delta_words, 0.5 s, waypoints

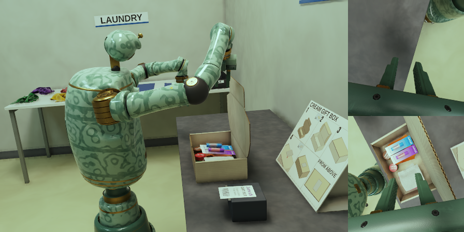R 177 269 1374, 0 95 30, 97 7 -22, 34. L 17 440 1760, 0 100 -1, -100 0 -2, 30. Base. Camera 638, -2 27 96, 100 8 0

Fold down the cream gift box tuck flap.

R right 42 up 24 near 9 tipaway 4 ccw 13 tipright 4 L right 0 B500500500
